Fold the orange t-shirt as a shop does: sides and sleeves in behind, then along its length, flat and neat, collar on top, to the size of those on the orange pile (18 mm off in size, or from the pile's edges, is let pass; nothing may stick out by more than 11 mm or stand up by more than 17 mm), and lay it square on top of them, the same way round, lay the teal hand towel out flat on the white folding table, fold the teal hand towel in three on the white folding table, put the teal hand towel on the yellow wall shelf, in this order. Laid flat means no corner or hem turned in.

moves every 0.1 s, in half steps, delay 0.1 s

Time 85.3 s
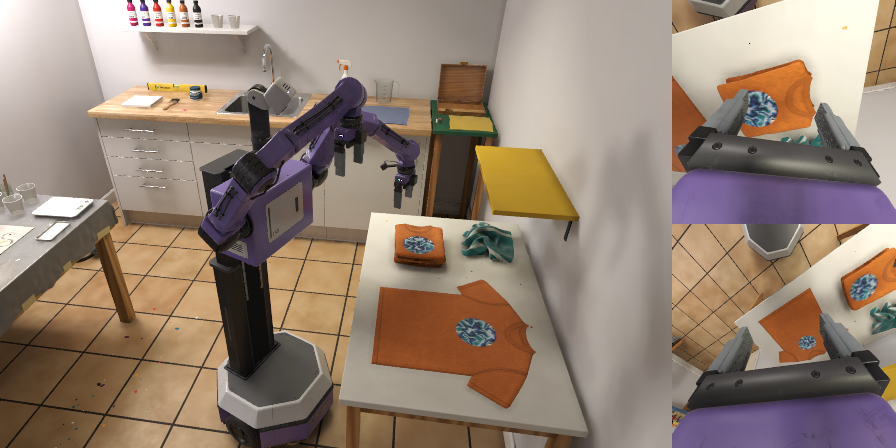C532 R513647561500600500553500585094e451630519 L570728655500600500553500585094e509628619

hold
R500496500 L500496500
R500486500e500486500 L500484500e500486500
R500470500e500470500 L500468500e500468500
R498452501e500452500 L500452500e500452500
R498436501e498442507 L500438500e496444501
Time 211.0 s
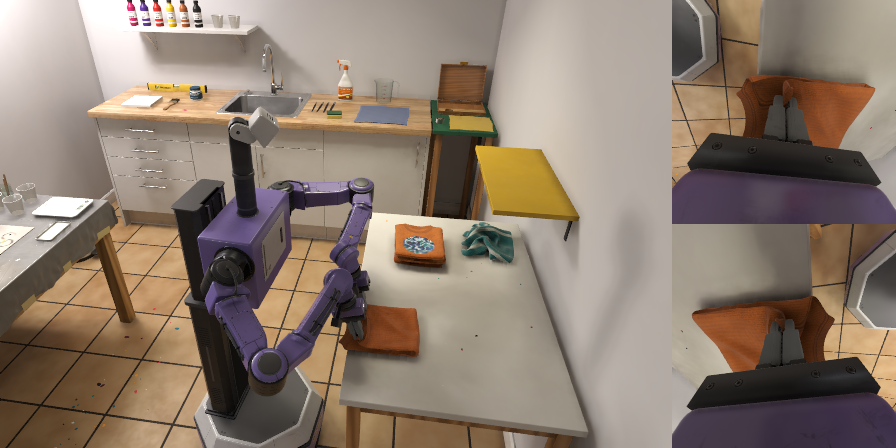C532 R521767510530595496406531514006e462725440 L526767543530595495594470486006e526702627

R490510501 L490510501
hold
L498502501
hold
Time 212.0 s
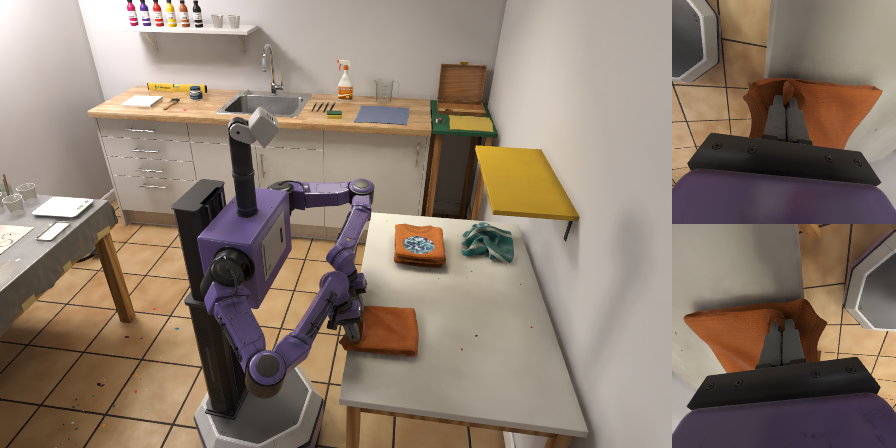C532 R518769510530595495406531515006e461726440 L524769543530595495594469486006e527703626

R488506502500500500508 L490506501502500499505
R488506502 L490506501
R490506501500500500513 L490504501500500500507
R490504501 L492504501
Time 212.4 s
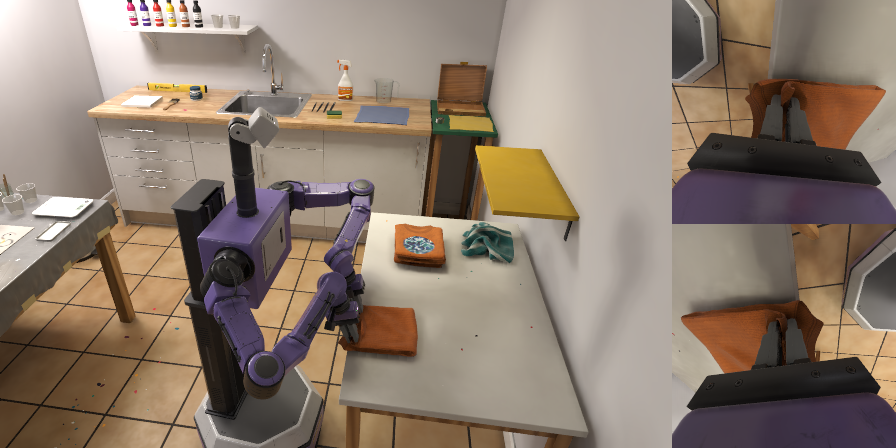C532 R517770510531595496406531515012e460727439 L522770543531595496594469485012e527703625

R492502501500500500503 L492502502500500500503
L494502502
R496500499
hold
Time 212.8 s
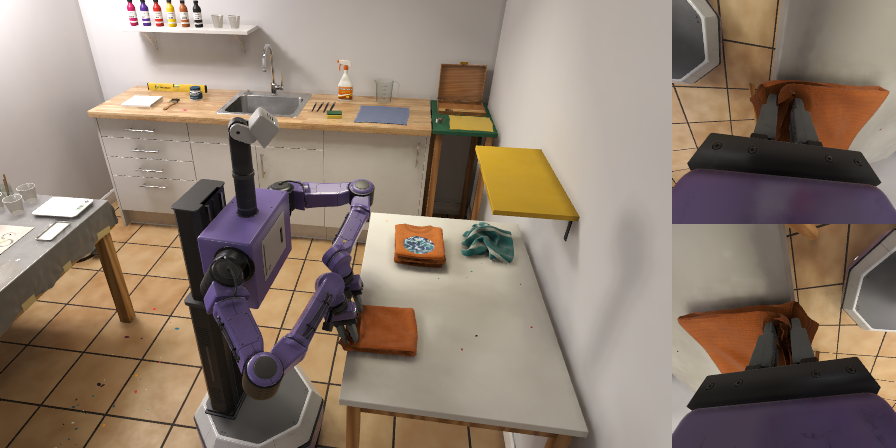C532 R515771510531595496406531515022e459727439 L521771543531595495594469485022e527703625

R498500501
L500500500
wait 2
R498500501499500503503 L498500501501500502503
R494500502499500504509 L494500500499500504509
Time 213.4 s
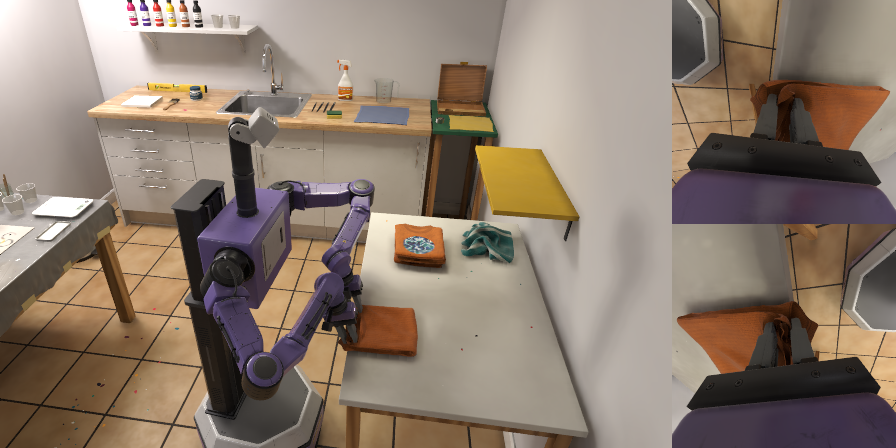C532 R515771510531595496406531515022e459727439 L521771543531595496594469485022e527703625

R490500501501498510500 L488500502501500510500e500512506
R486502502502498514508 L482502502501500515508e499510504
R482502502504500518500 L478502503502500518500e499508504
R478502503502500520505 L476502504502500520506e499506504
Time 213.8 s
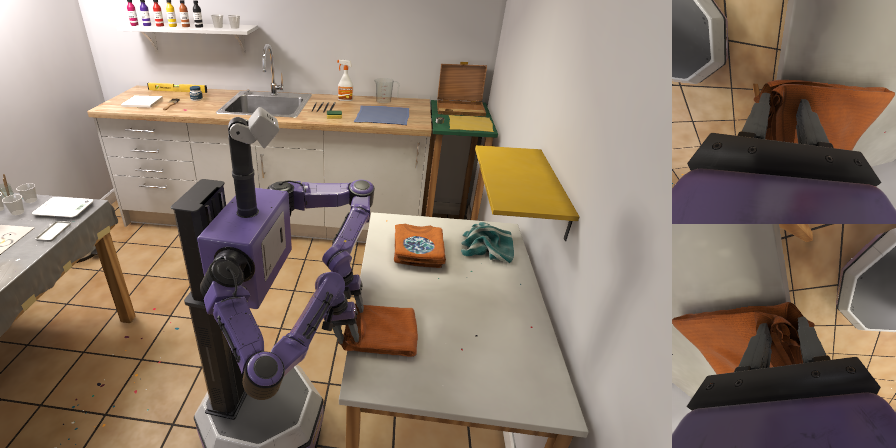C532 R513771510526596496405527514039e459727439 L519771544527596496595473485039e527704626

R476502504502500520500 L474502504502500520500
R477502505502500520504 L473502502502500520503
R476502504502500518500 L473502502502500518500
R476502504503500516500 L474502504503498516500
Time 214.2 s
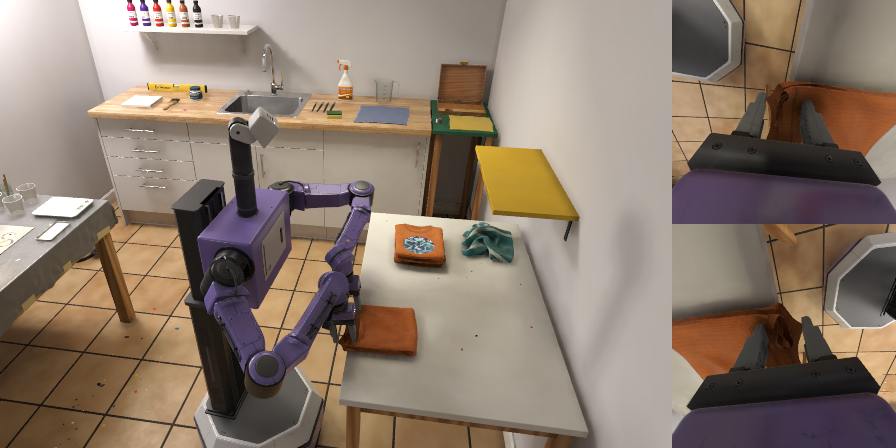C532 R510771511516599497402516514048e460726440 L515771544516599497597484485048e526705626

R476502504502500514500 L474502504502500514500
R476500504502500512503 L476500504502500512504
R478494503501500510500 L478494503501500510500
R480486502501500508500 L480486504501500508500
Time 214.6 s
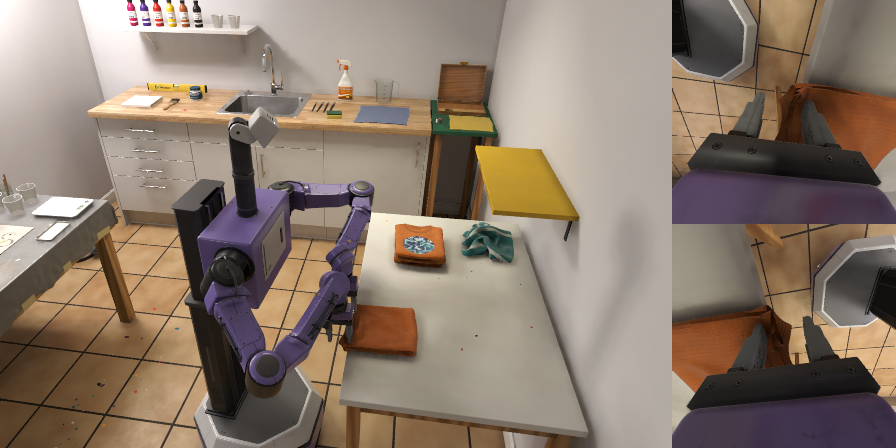C532 R506772512507600499401508515051e461726440 L511772545508600498599492485052e526705626

R484476503 L484476503e501488502
R488466502501500502504 L488468502501500502503e501486502
R494456502e503486497 L494456502e500478500
R500448500499500496503e510480499 L502448499501500496504e500468500
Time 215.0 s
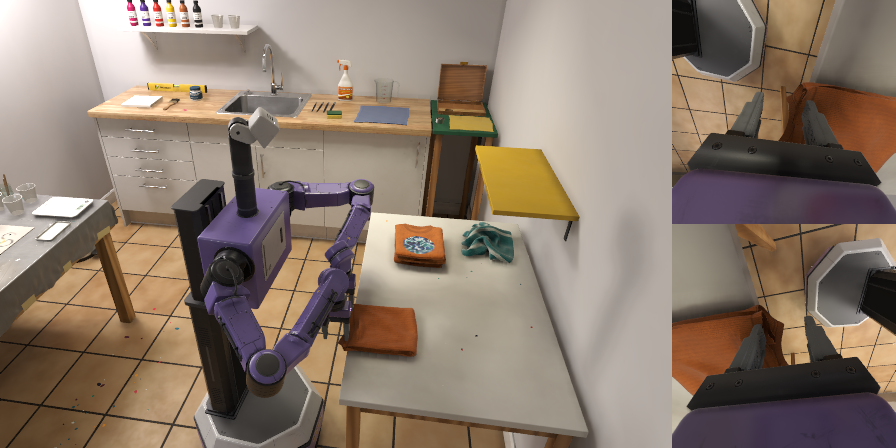C532 R503768512504600499401504515055e461725440 L508769545504600499599496485055e526703627

R506444500498500494500 L506444500500500494500e498462501
R512444498498500492500 L512444498499500492500e497464499
R512454498 L512452498e497466505
R510466499501500496500 L510466499499500496500e497476503
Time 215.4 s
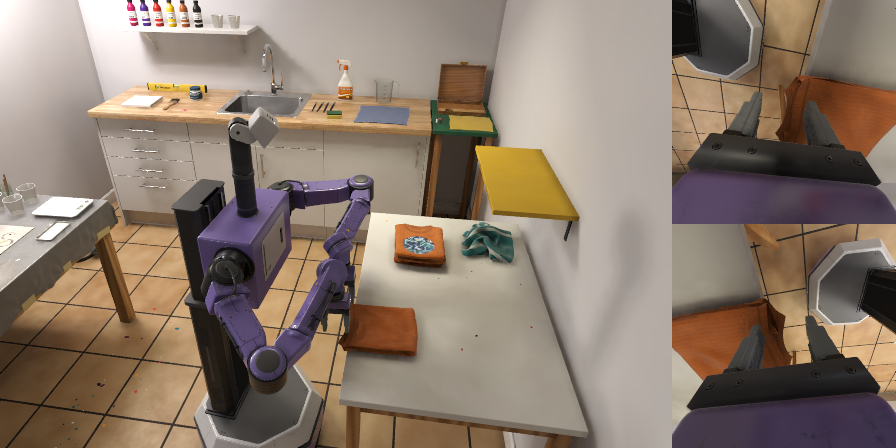C532 R504760512507600498401507515058e463722439 L509760545507600499599493485059e526698627

R506480500 L504480501e497488499
L502490499
L500496500
hold
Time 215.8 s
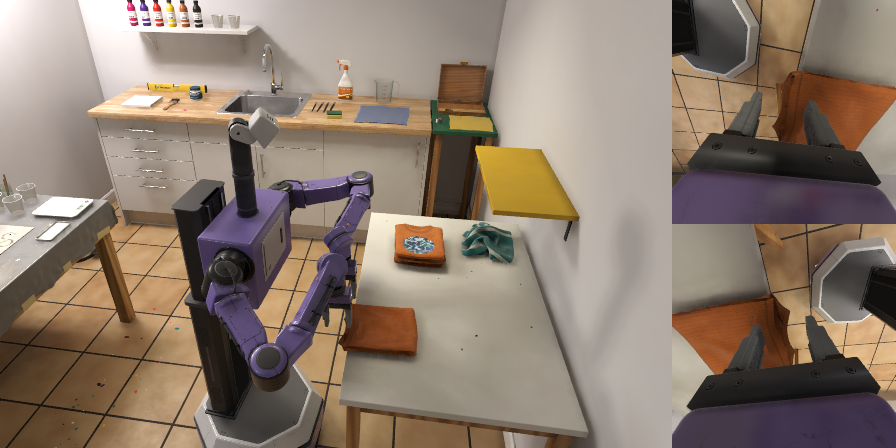C532 R505755512508600499401509515058e464720439 L510755545509600498598491485059e526695627

hold
B496500498
B485500493
B470500485
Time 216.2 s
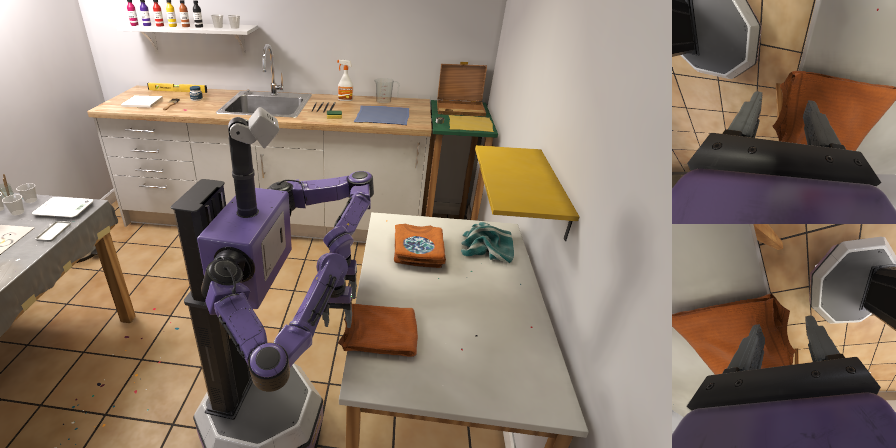C532 R505756512508600499401508515058e463719439 L510756545508600498598492485059e526695627

B456501478
B445501472
R494496500 B440502470
B440502471
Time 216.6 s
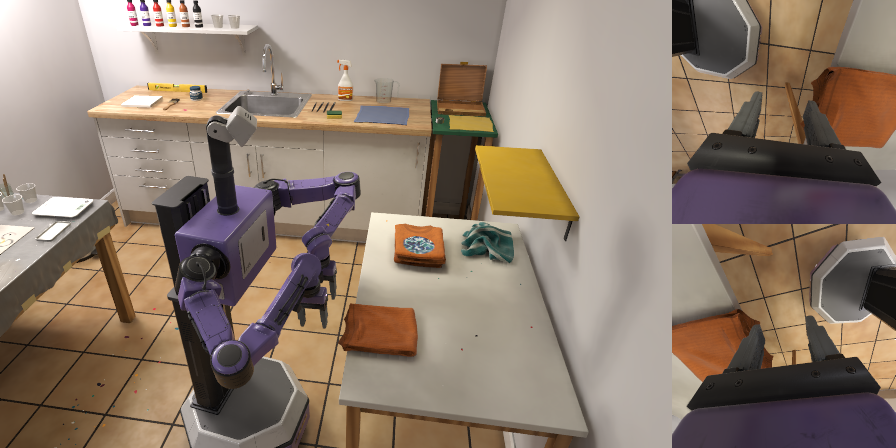C532 R483755512508600498403508521058e441719442 L490755544508600498597491479059e514695626

R500500500 B446501474
B456501481
B470500486
B485500492
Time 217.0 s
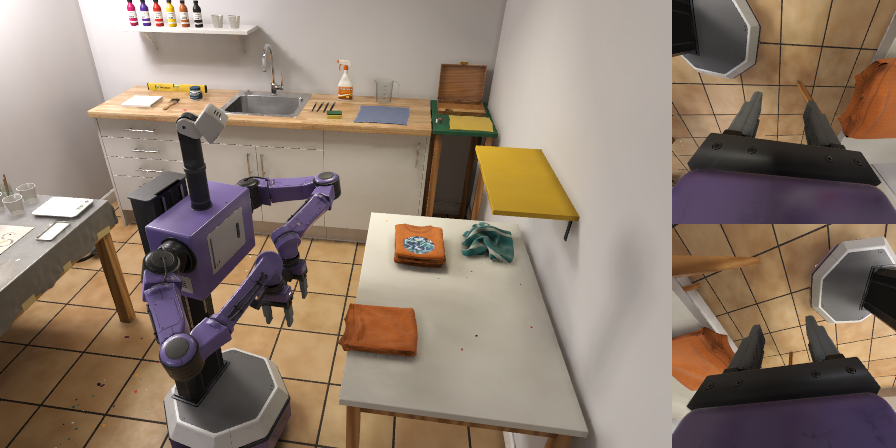C532 R458755513509600497404509528058e410719446 L468755545509600497595491472059e497695625

hold
hold
hold
hold
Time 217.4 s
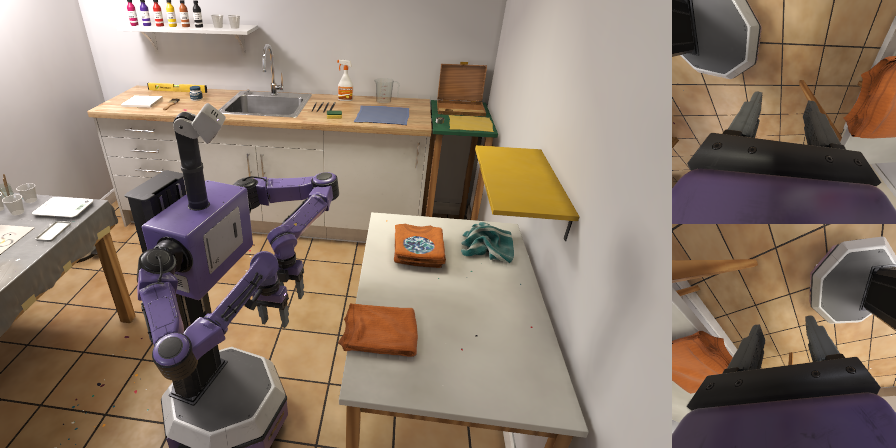C532 R457756513508600498405508529058e405719447 L467756545508600497595491471059e494695624

hold
hold
hold
hold
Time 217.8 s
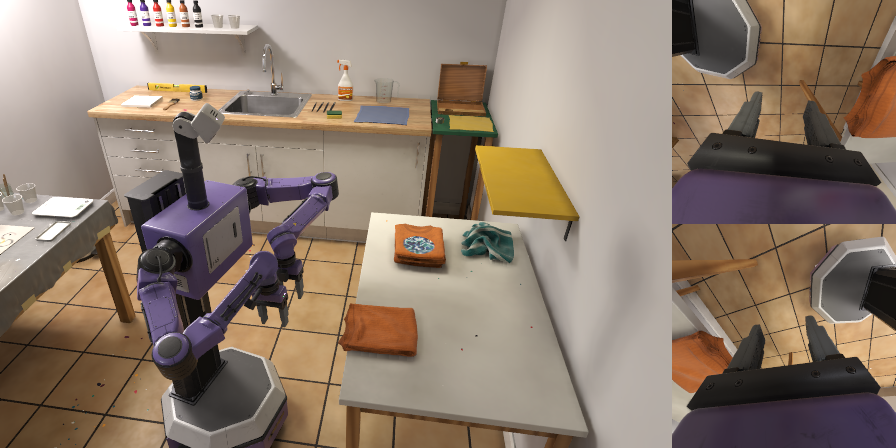C532 R456755513508600497405509529058e405719447 L466755545508600497595491471059e494695624

R500508500e500508500 L500508500e500508500
R498524501e500524500 L498524501e500524500
R500544500e500544500 L500544500e500544500
R500560500e498558501 L500560500e500558500
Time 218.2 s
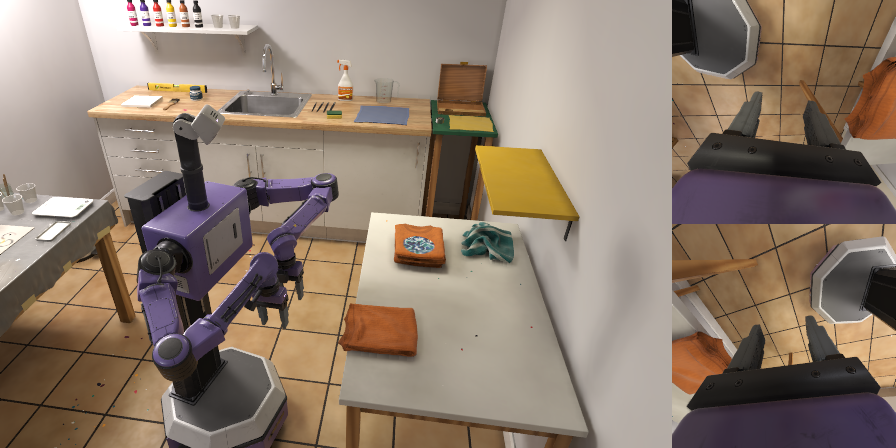C532 R456757513508600497405509529058e405721448 L466758545508600497595491471059e494696625

R500566500e498560501 L500566500e500560500
R500562500e498558501 L500562500e500558500
R500550500e500552500 L500550500e500552500
R500530500e502536499 Le500536500
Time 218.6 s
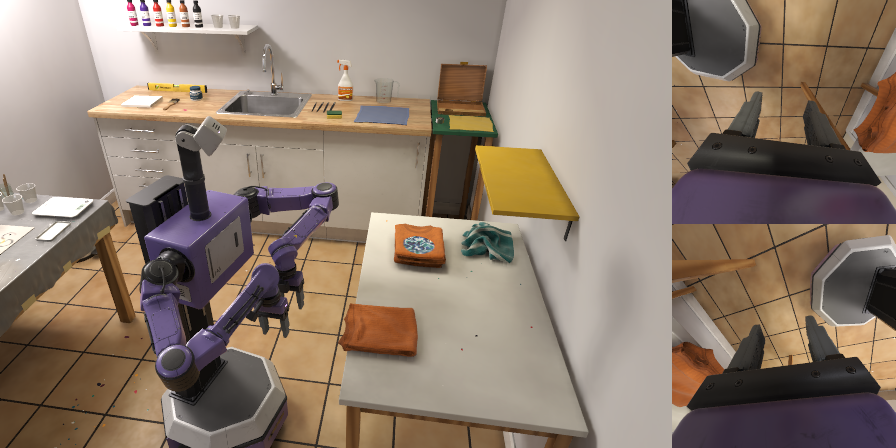C532 R456768513508600497405509528058e405730448 L466768545508600497595491471059e494705624

hold
L500502500
hold
hold
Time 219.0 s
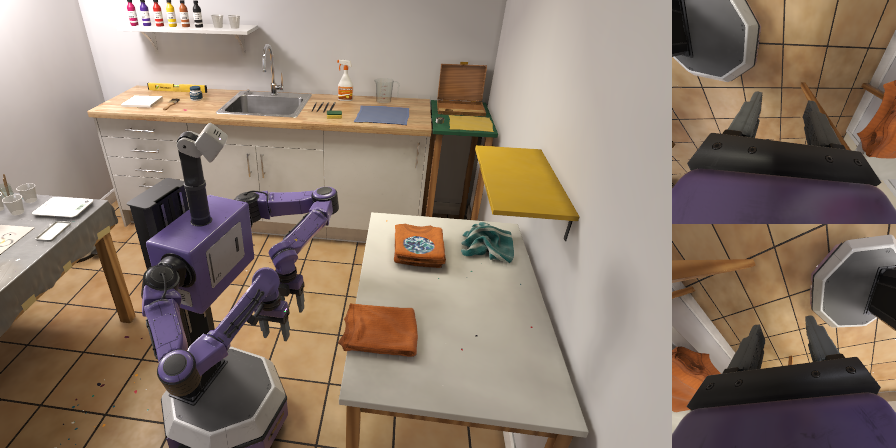C532 R456770513508600497405509529058e405734448 L466770545508600497595491471059e494710624

hold
R506502500499500496503 L504502501499500496500
R513502500499498492500 L511502501498498492503
R523504501497496484500 L520504504495498485500
R534506500496494476505 L531506505493496477500
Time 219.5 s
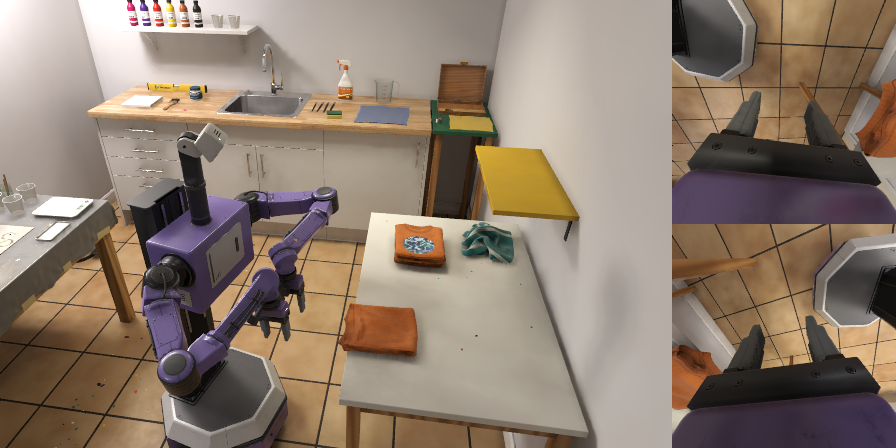C532 R458771513511599497405511528058e405734448 L467771545511599496595489472062e494710625

R548508499495492466500 L540508508491494467500
R557508501493490460507 L549508507489492459504e498492507
R565508500493490454500 L553508508488492456500e498494507
R568506501493490452500 L557506509487492454500e501502510
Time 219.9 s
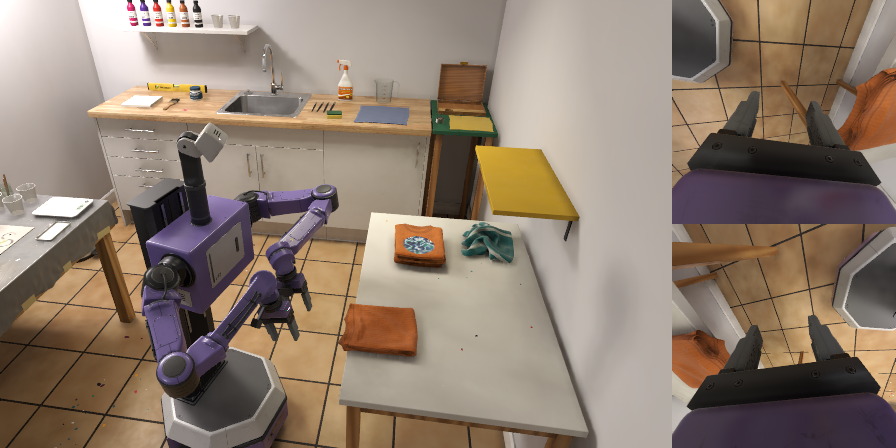C532 R465772513529596495407529523065e404736448 L474772547528596492592470476066e494708626

R568506501493490452500 L558506511487492454500e499496504
R568504501493490452504 L558506511487492454503e501498502
R565506500493490452500 L556506509487492454500e502500499
R563504501492490450500 L555504507487494454500
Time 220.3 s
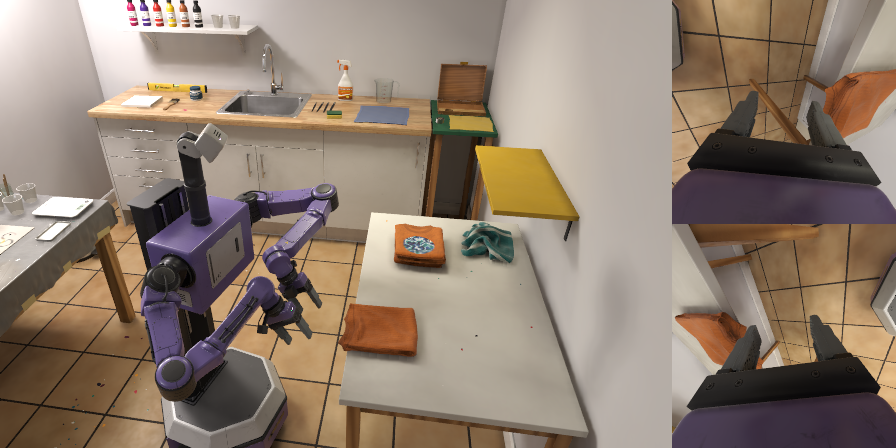C532 R476773513553585494417553517069e402740448 L483773548552584487583446483069e493708627

R558504498492492450500 L550504505487494452500
R554504497492492450500 L547504504488496451500
R547504495492494450500 L544504500490498451500e501510470
R542504495492496450503 L541504497490500451503
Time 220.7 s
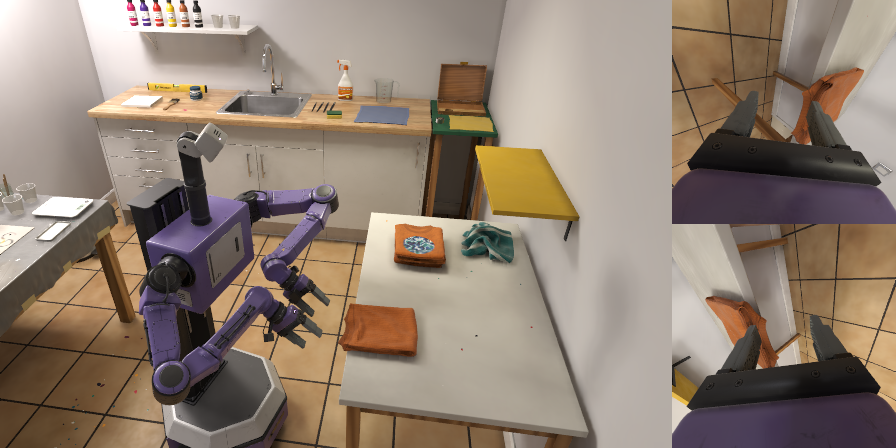C532 R486774513574567494434574511069e398744448 L491774549573567484566425490069e494708625

R539504496492498450500 L539504496493500452500
R538504494492500450500 L537504497493502452500
R536504495492498450500 L534504495493502452500e498526461
R534504493494498449500 L534502495492502450500e500534466
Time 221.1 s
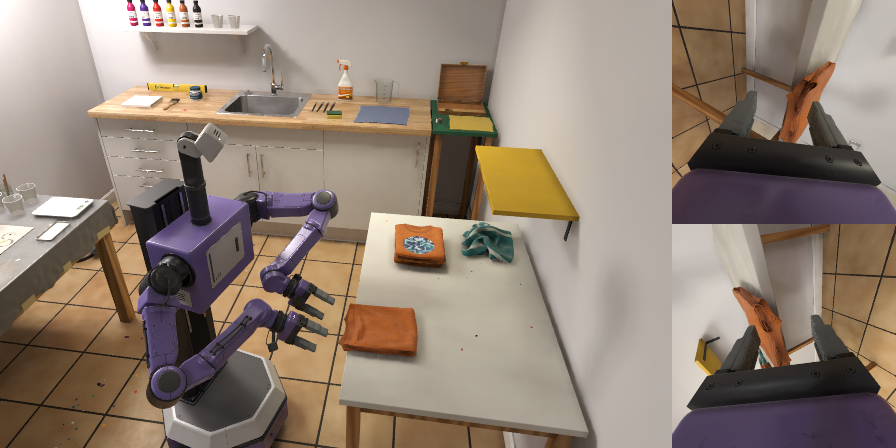C532 R492774512590544492457590506072e393750449 L498774548588544481543410493072e494711619

R532504496492498450500e478542518 L534502495490502451500e499544471
R530504496493498452500e482544523 L532502496491502452500
R527504498494498456500 L527504498493502458500
R524500496494498462500 L522502497495500464500
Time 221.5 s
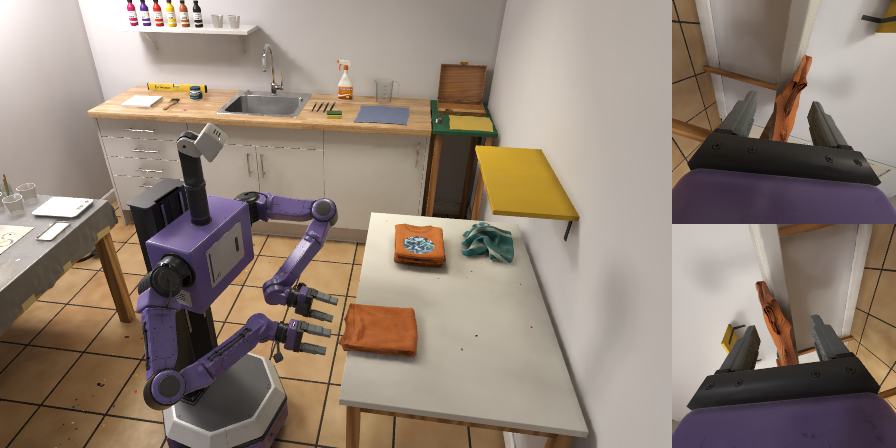C532 R498775511598518492483598503072e390756452 L503775548596517479517402498072e493717614

R516500497495500472500 L516502499495500472500
R510500499496500480500 L512502498498500480500
L508500499498500488500
hold
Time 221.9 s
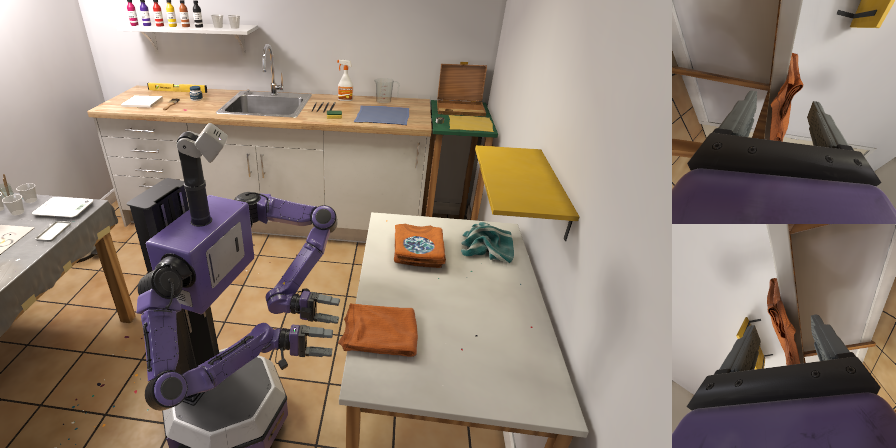C532 R501775511600502492498600500072e389760455 L506775547598502478502400500072e493723613

hold
hold
R506500500 L504500501
R512498498502500499500 L510500499
R522498497 L520500498
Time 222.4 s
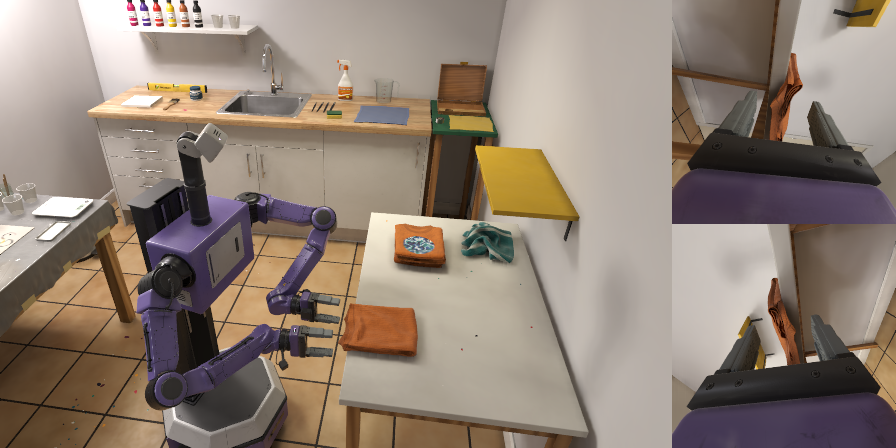C532 R501775511600501492499600500072e389761455 L507775547598500478500400500072e493724613

R530498495502500499497 L530498495
R536498495500500500497 L536498495
R540498493500500500496 L538498494500502500493
R536498495 L536500495
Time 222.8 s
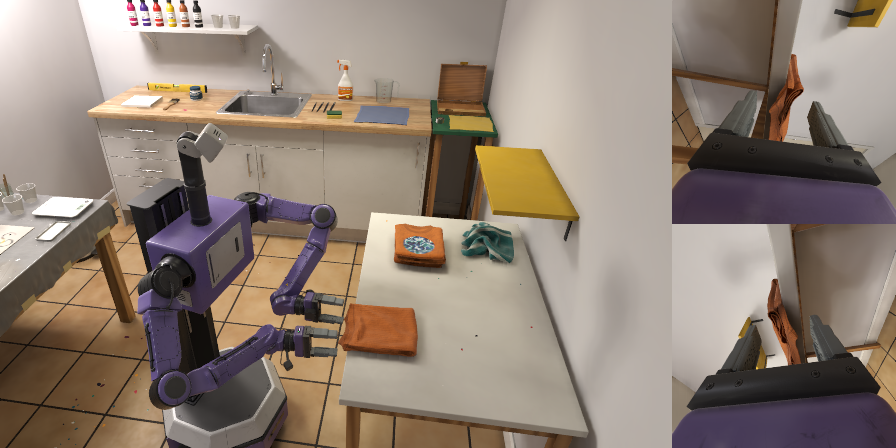C532 R505775510600500492500600500069e392761456 L511775547598500478500400500072e493720611

R532498494499500498491 L532498496500500500492
R524498496 L524498496
R518498498500500500491 L518498498500500500491
R512498498 L510500499
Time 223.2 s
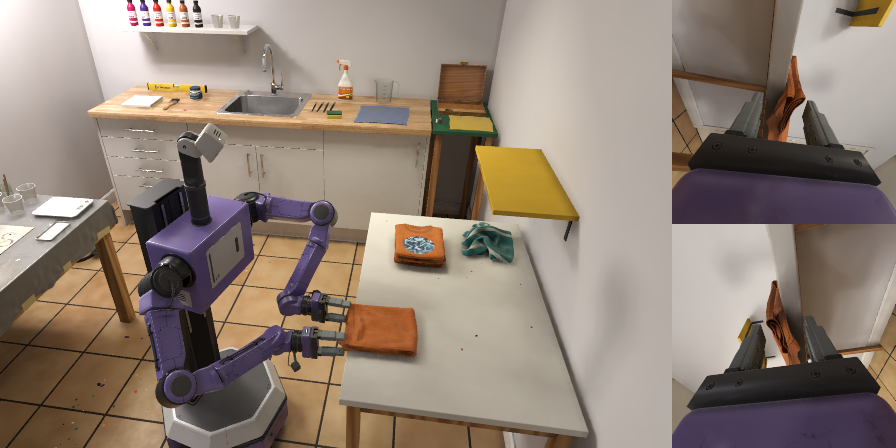C532 R511775509600500492500600500056e396761457 L516775546598500478500400500057e492716610

R508500498 L508498499
R504500499
hold
hold
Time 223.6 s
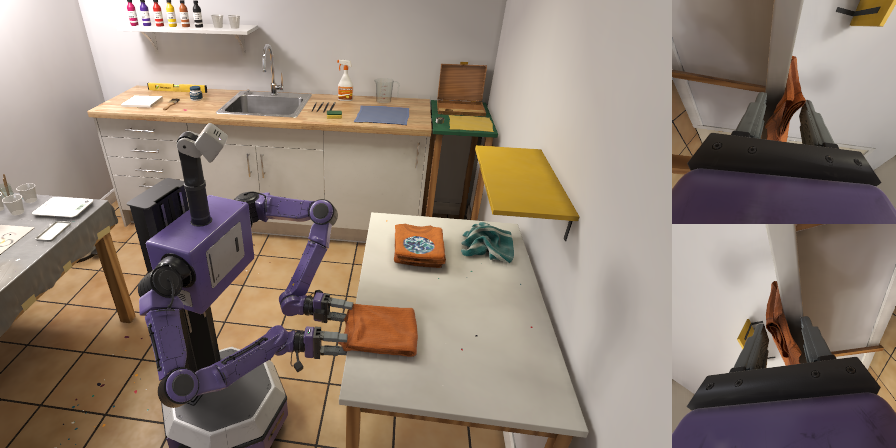C532 R512775509600500492500600500047e397761457 L518775546597500478500400500048e492714609

R500500500500498500491 L500500500500500500491
hold
R500498500
R500498500500500500500
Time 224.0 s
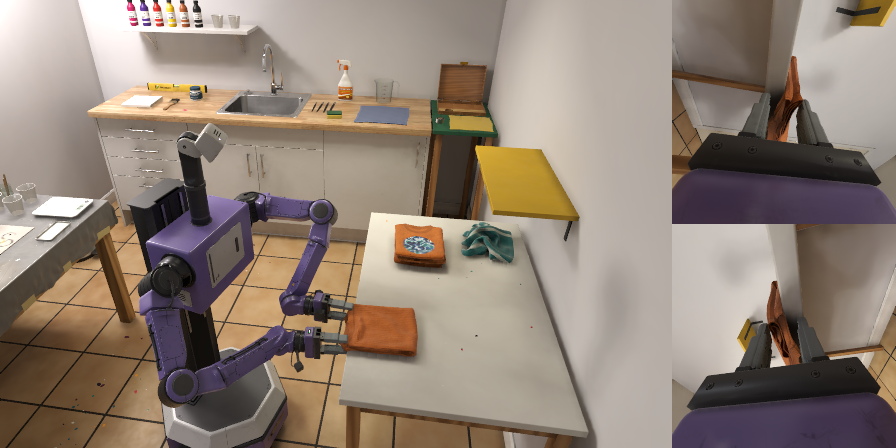C532 R512775509600500492500600500038e397761457 L518775546597500478500400500039e492714609

hold
hold
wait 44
R500500500500500500490 L500500500500500500490
hold
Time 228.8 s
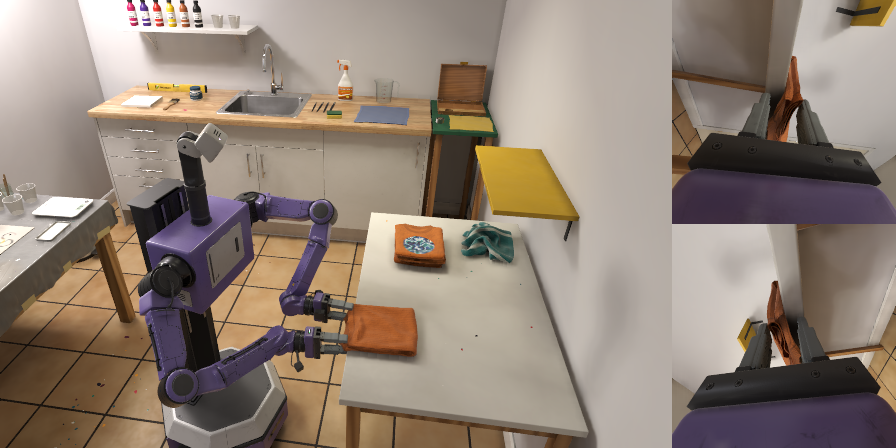C532 R512774509600500492500600500038e397761457 L518775546597500478500400500039e492714609

L500498500
hold
R500500500500500500490 L500498500500500500490
R500500500500500500490 L500500500500500500490
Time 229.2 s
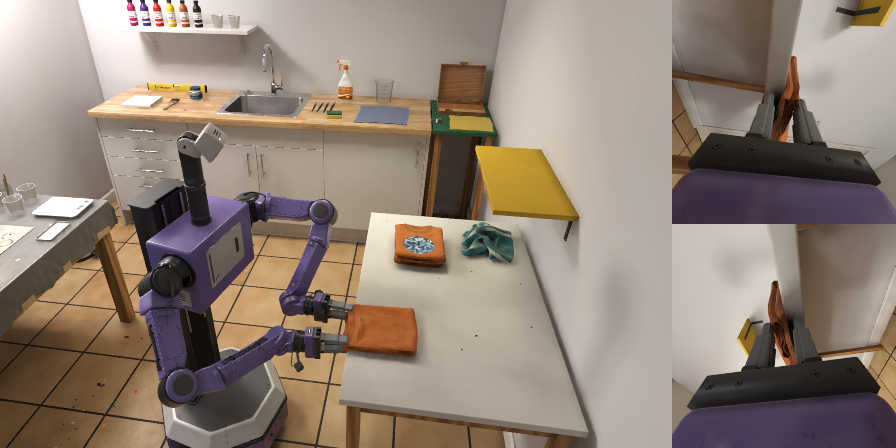C532 R512774509600500492500600500028e397761457 L518774546597500478500400500029e492714609

hold
hold
R500500500500500500492 L500500500500500500490
L500500500500500500490
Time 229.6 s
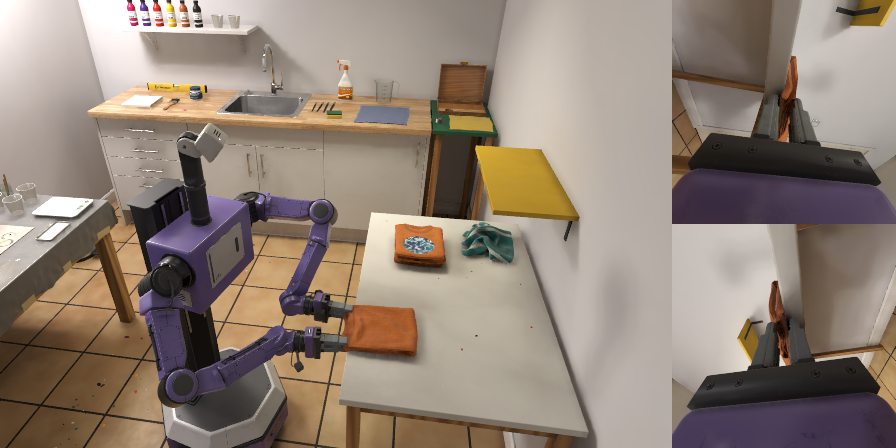C532 R512774509600500492500600500018e397761457 L518774546597500478500400500009e492714609

hold
hold
R501500502500500500495 L500500500500500500497
L500500500500500500497
hold
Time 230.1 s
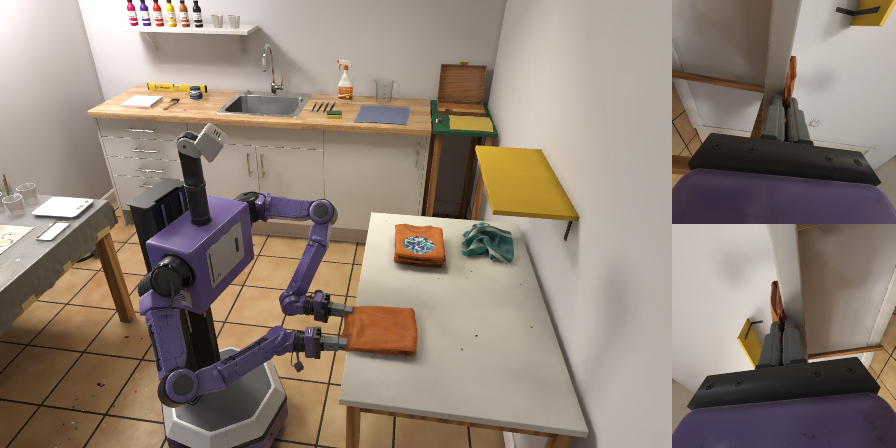C532 R512774509600500492500600500007e397761457 L518774546597500478500400500008e492714609

R500500500
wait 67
R496500501 L496500501501500502500
R492500501501500502500 L492500502
R486500502499500504500 L486500502501500504500
R482502502500500506500 L480502502502500506500
